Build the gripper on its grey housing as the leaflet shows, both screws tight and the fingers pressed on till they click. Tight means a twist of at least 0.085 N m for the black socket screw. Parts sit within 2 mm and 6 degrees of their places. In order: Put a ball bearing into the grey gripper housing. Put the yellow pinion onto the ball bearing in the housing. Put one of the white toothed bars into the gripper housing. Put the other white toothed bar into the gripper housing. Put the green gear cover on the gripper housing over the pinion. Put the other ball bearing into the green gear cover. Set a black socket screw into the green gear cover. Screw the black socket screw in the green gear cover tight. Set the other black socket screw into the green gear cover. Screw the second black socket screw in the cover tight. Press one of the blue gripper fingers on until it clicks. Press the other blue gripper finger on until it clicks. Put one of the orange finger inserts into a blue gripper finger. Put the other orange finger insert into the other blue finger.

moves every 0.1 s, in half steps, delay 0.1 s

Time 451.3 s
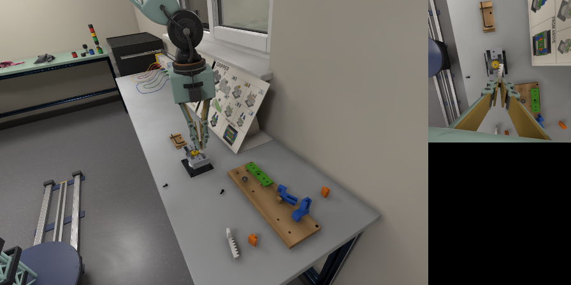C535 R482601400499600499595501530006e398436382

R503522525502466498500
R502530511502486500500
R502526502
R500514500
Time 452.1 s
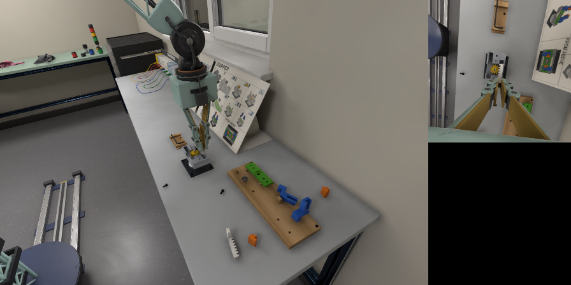C535 R482607404500600500589500545006e400440384

R502500500
hold
R502500500
hold
hold
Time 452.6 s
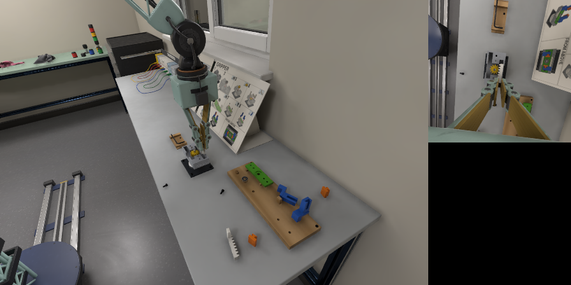C535 R482607404500600500589500545006e400440384

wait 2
R500504500
R500506500500498500500
R500510500
R500510500
R500512500
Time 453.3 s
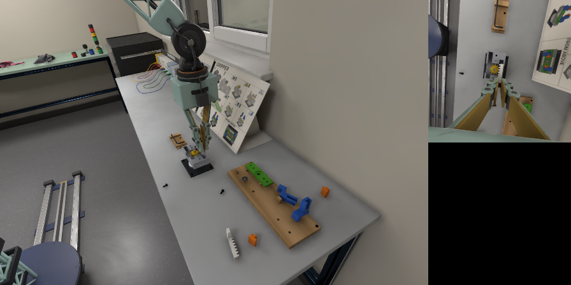C535 R482608404500600500589500546006e401441384

R500510500
R500510500
R500512500
R500512500
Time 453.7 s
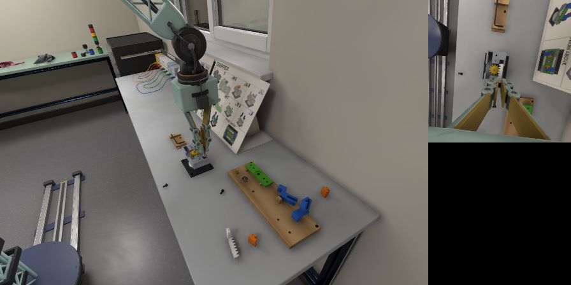C535 R482610404500600500589500546006e401442384

R500510500
R500508500
R500508500
R500506500
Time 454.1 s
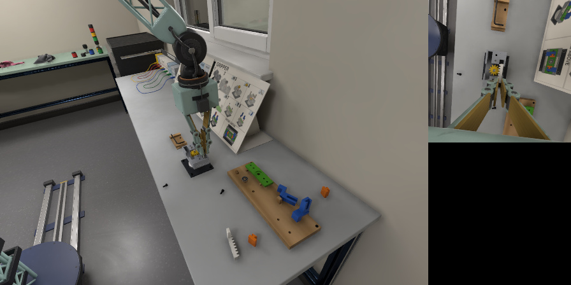C535 R482613404500600500589500546006e402444385

R500504500
hold
hold
R500502500500500500510
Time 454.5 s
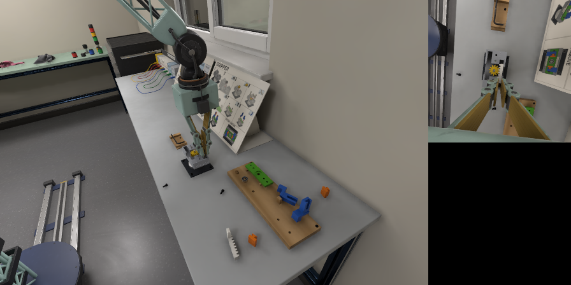C535 R482613404500600500589500546006e402444384

R500502500500500500508
hold
hold
hold
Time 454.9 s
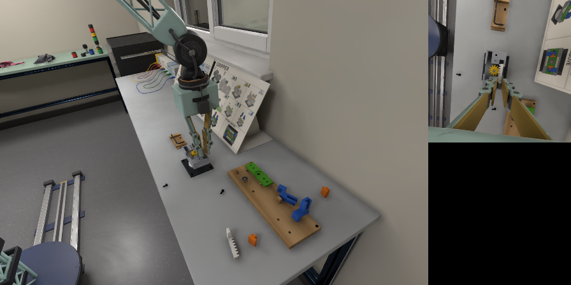C535 R482613404500600500589500546015e403444384

hold
R500496500
R500488500
R500478498
R501466494
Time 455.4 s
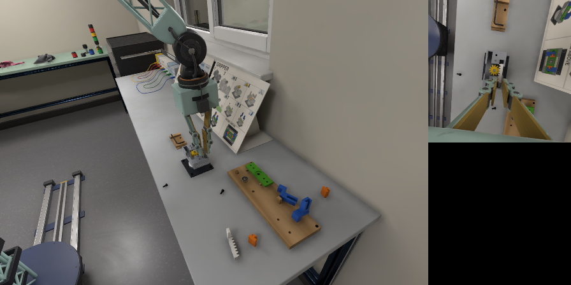C535 R482610404500600500589500546015e402442384

R505466477500502500515
R513476452500504500500
R521492423500506502500
R527502406500510502500
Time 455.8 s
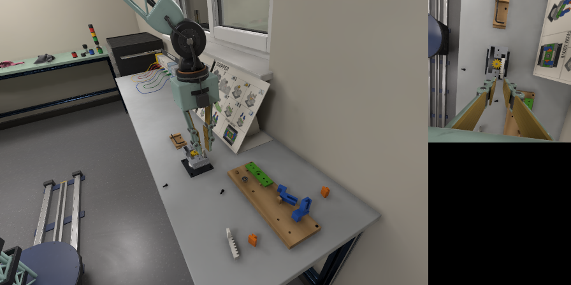C535 R485606394500600500590500544030e401439378

R529506398500510500500
R527508395500510500500
R528506393498510500500
R528508393498510500500
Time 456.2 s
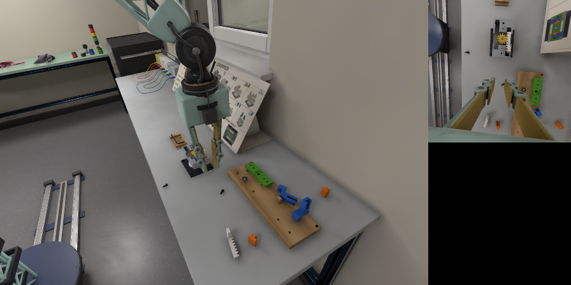C535 R491607372499600501593500537030e405442364

R527508395498510498500
R528508393498510498500
R527506395498510500500
R527506395498510500500
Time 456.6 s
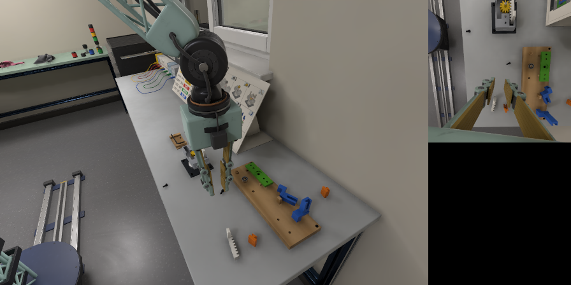C535 R496608350499600501596500530030e408446350

R525512403497508497500
R522518419497508497500
R514524444
R508532471
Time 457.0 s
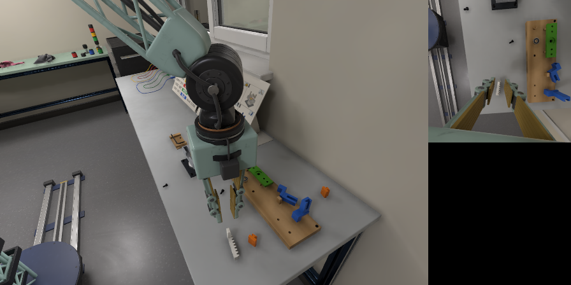C535 R501612332499600501597500524030e410452339

R502528492
R500518500
R500508502
R500504502
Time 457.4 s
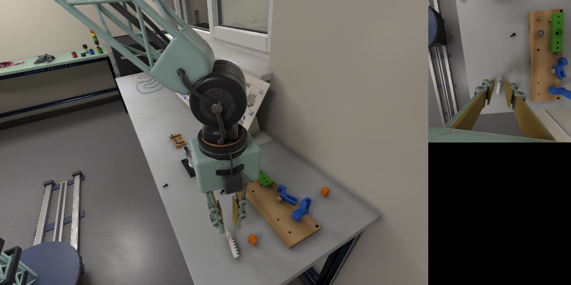C535 R501616331500600500597500524030e412455339

hold
hold
hold
R500506500500502500490
R500512500
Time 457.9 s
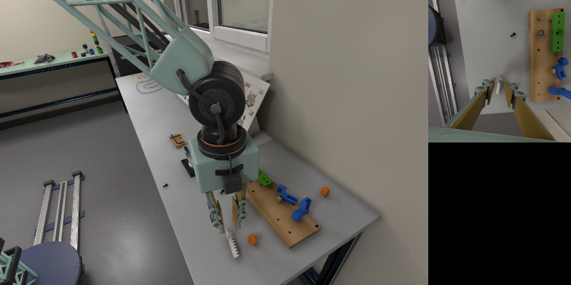C535 R501616331500600500597500524030e412455339

R498520498
R498524498
R498524500
R500522500
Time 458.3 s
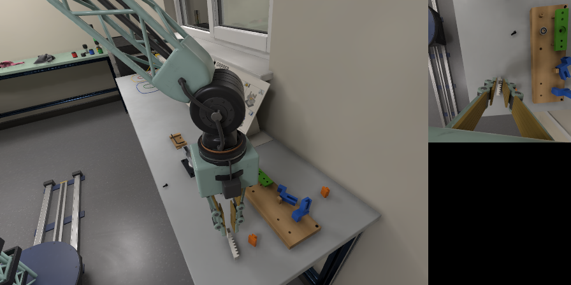C535 R501621331500600500597500524020e413458339

R500518500
R500516500
R500512500
R500508500
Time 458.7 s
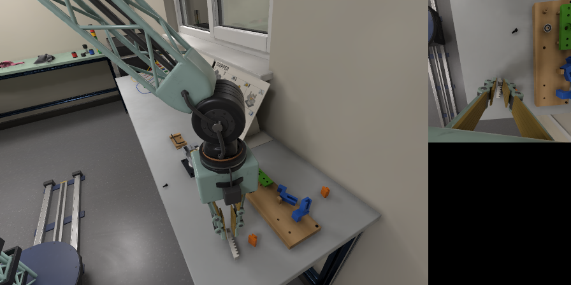C535 R501625331500600500597500524020e414460339

hold
hold
R500500500500500500480
R500500500
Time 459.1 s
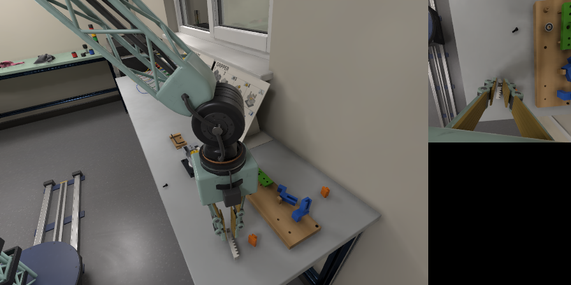C535 R501625331500600500597500524020e414460339

hold
hold
hold
hold
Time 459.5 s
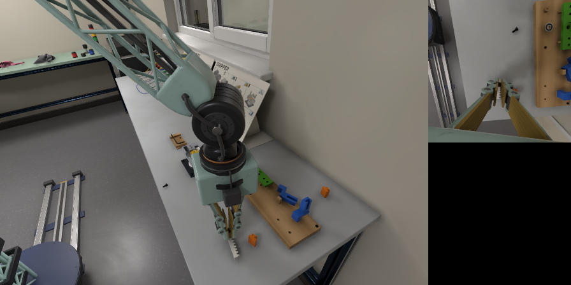C535 R501625331500600500597500524006e414460339

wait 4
R498500500
hold
hold
hold
R500494500
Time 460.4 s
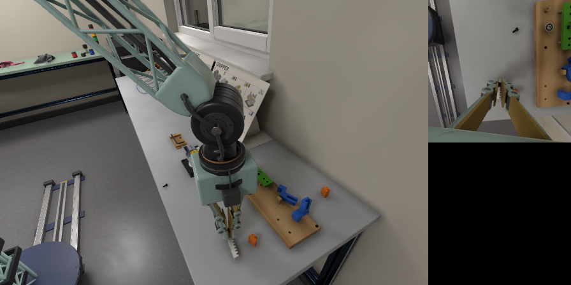C535 R501625331500600500597500524006e414460339

R500484500
R500468500
R500450500
R500428500
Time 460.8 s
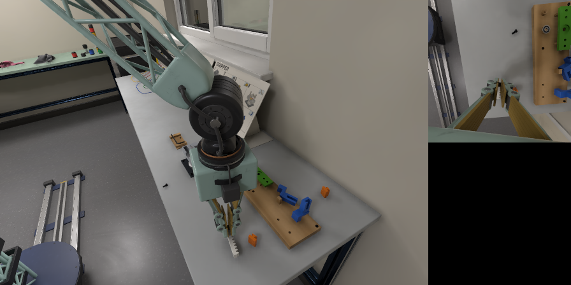C535 R500619331501600500597499524006e412456339

R499412504
R492418517
R484434535501498504500
R474464562499494504500
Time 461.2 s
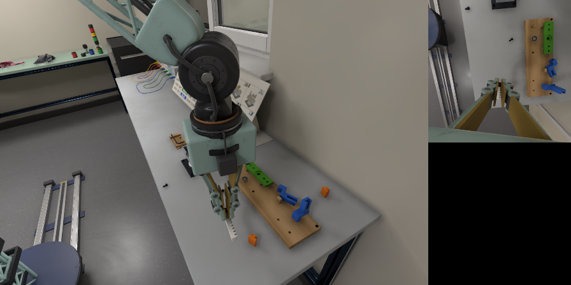C535 R499602334501600500597499524006e406444341

R465488584500492502500
R460498596500492502500
R456498597500492502500
R458498597502492502500
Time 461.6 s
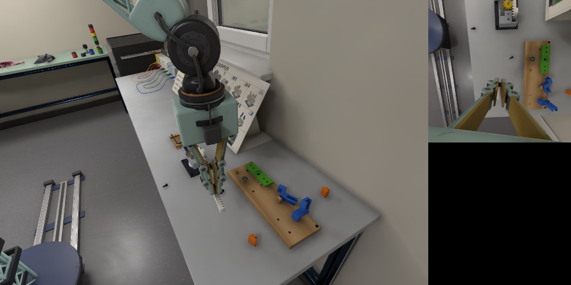C535 R491601354501600499596500530006e402437353

R458500595502492502500
R458502595503492503500
R456500597503492503500
R458498597502492500500
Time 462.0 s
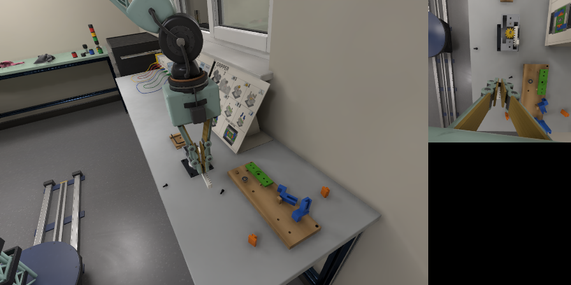C535 R482601374501600499594500535006e399433366

R456500597502492502500
R456500597502494502500
R458500597502492502500
R458500597502492502500
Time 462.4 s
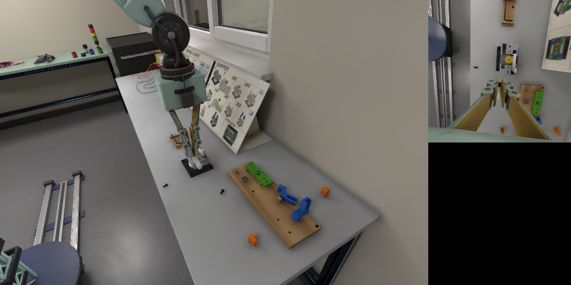C535 R473601395501600499592500540006e394430379

R459502593504492501500
R463506582504494501500
R469512567502494500500
R483524541502496502500
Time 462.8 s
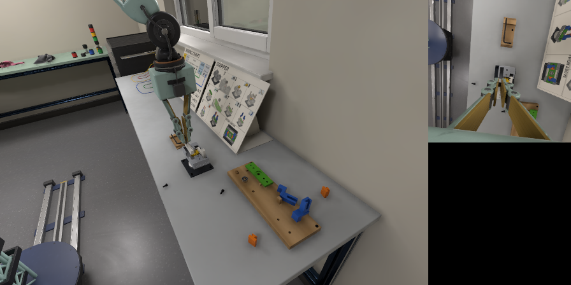C535 R465602412501600499589500545006e390428390

R492528517
R499524504
R500512500
hold
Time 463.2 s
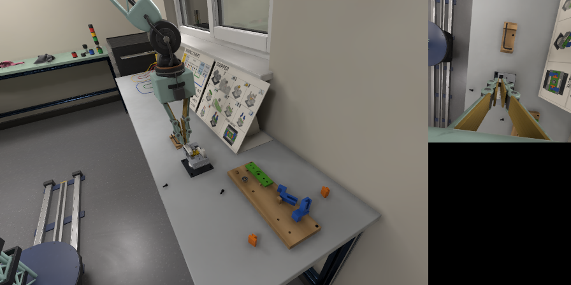C535 R464607415500600500589501545006e392432392

hold
hold
hold
R502504500
R502506500
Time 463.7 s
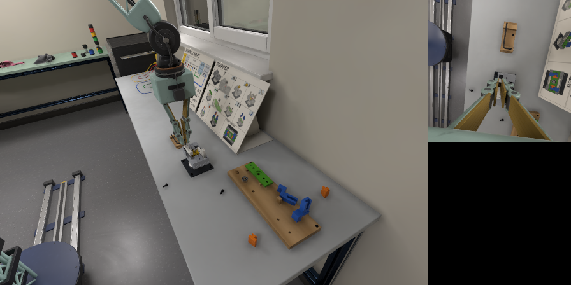C535 R464607415500600500589500545006e392432392

R502508500502502498500
R500510500
R500510500
R500512500
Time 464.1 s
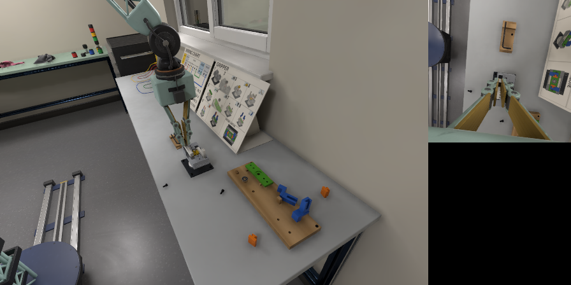C535 R465609415500600501589499545006e393433392

R500510500
R500514500
R500500500
hold
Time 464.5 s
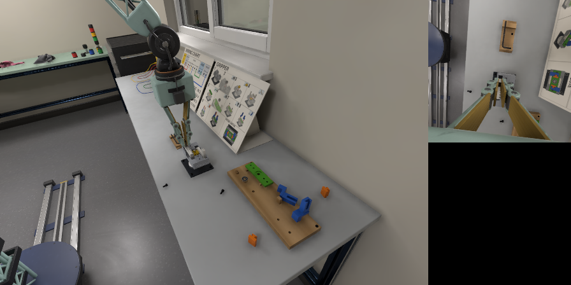C535 R465609415501600500589499545006e393433392

hold
hold
hold
hold
hold
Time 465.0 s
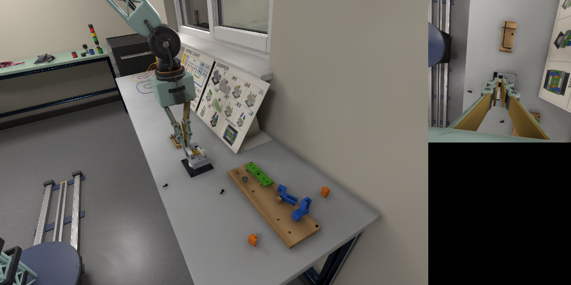C535 R465609415500600501589499545006e393433392

R500498500
R500496500
hold
R500498500
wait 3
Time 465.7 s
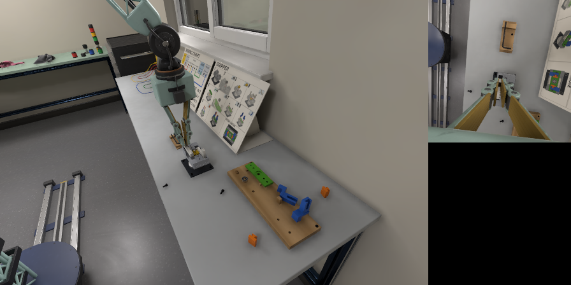C535 R465608415501600501589499545006e393432392

R498500500498500502500
hold
R500502498500498502500
R500506498500498502500
R500510500
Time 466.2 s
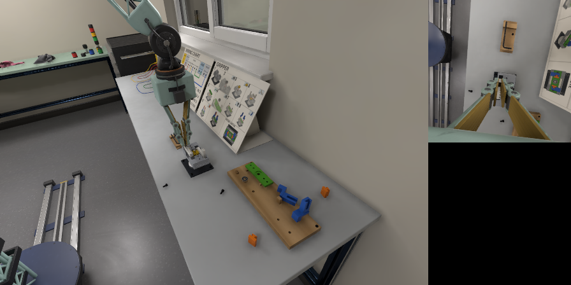C535 R464609414499600500589501545006e393433392

R500512502
R498512500
R500510500
R500510500
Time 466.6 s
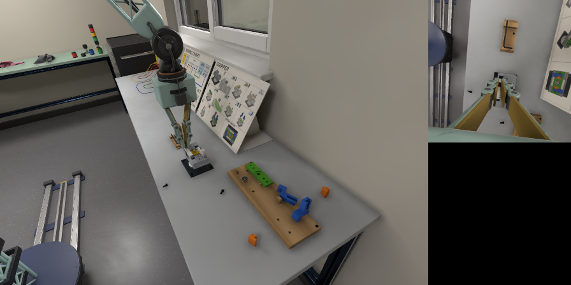C535 R464611415499600500589501545006e394435392

R500510500
R500508500
hold
R500502500
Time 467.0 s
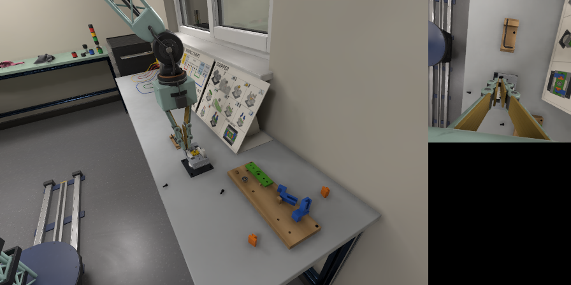C535 R464613415499600500589501545006e395436393

hold
hold
R500502500500500500510
R500502500500500500508
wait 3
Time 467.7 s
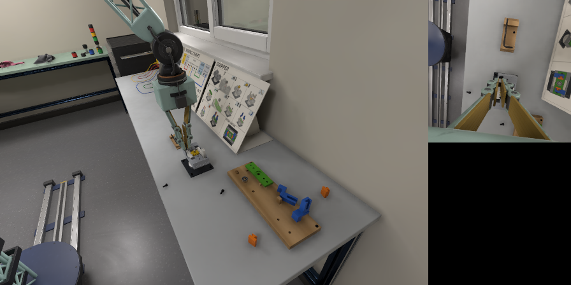C535 R464613415499600500589501545011e395436393

hold
R500496500
R500490500
R500478498
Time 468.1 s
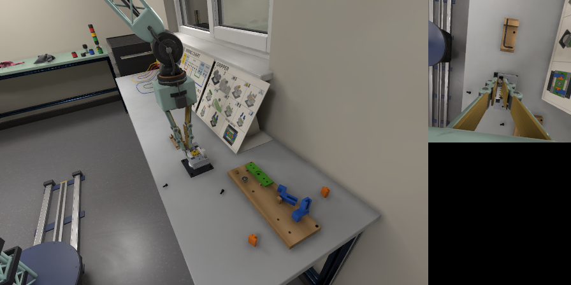C535 R464612415499600500589501545015e395435393

R502466498
R518466492500500500537
R543476481
R568492470
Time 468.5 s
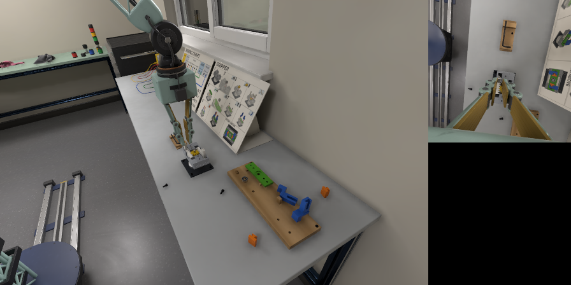C535 R470605412499600499589501545019e394433390

R584502461
R595510458
R598512456
R598510456501502496500
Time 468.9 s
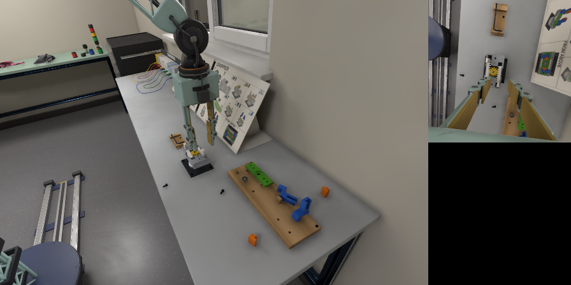C535 R488607404498600500589502545052e403444384

R598510456
R598512456
R598512456
R598512454499500494500
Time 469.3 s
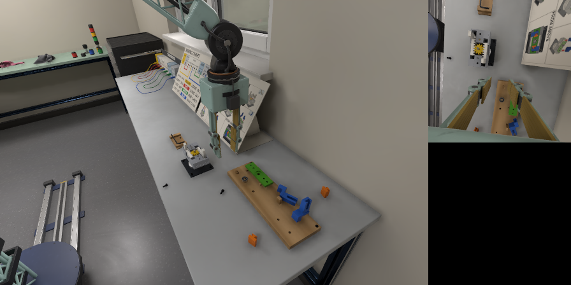C535 R508608395497600500589502545052e412460377

R598510456
R589516460
R575522467
R549530480
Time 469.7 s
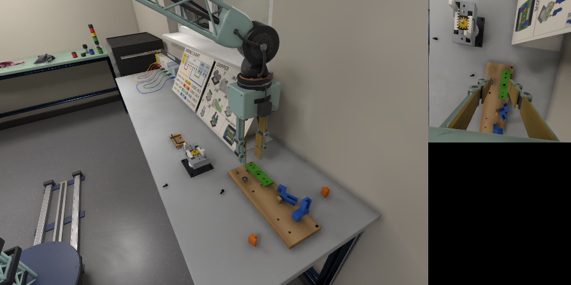C535 R526611386498600500589502545052e421480372

R527534490
R509528496
R502518500
R500506502
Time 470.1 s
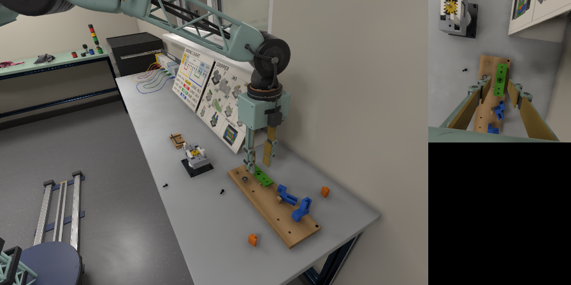C535 R529617384499600500589501545052e422486371

hold
hold
hold
R502506500500500498492
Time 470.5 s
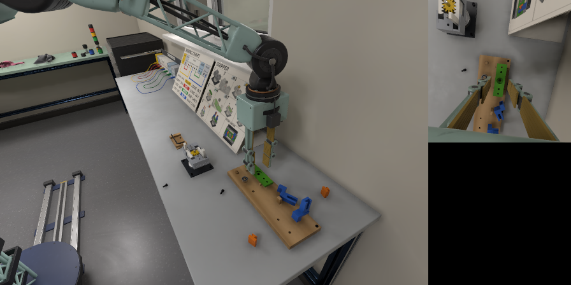C535 R529617385500600500589500545052e422485371

R502514500
R502522500
R502526498
R500526498
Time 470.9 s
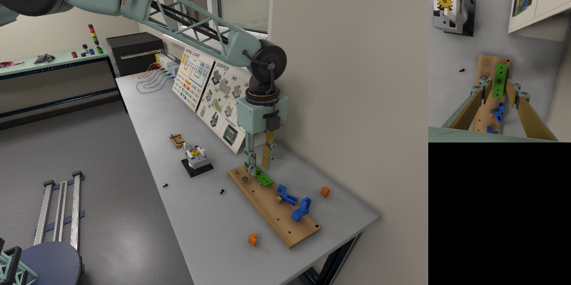C535 R530621385501600500589500545044e423487371

R500520500
R500514502
R500510500
hold
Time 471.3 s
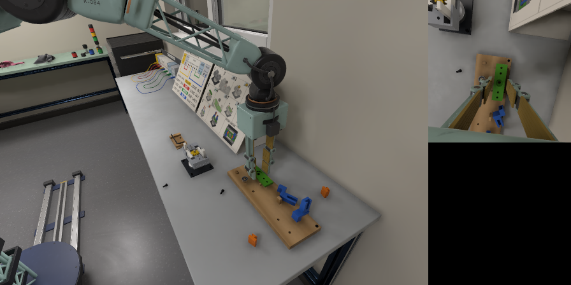C535 R530625385501600500589499545044e423489371

hold
hold
R500500500500500500481
R500500500
hold
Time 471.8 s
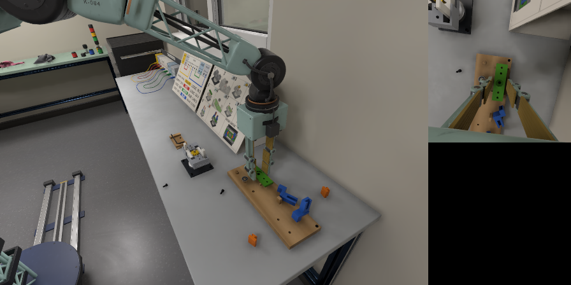C535 R530625384501600500589499545044e423489371

hold
hold
hold
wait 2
R500494500
